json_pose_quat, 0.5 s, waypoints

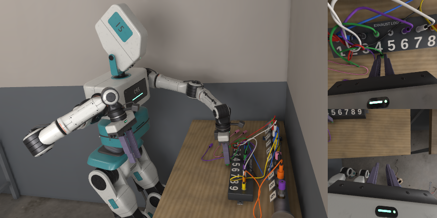R 335 -361 1049, 25 0 -97, 0 -100 0, 27. L 582 35 834, 7 1 -100, 22 -97 0, 12. Base. Camera 942 -1180 1659, -45 81 -39, 89 44 -11
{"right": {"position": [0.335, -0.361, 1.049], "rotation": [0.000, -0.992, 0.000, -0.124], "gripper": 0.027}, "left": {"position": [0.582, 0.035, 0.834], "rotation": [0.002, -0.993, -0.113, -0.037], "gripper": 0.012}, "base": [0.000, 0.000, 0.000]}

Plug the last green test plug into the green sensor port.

{"left": {"position": [0.564, 0.021, 0.862], "rotation": [0.006, -0.991, -0.122, -0.045], "gripper": 0.000}}
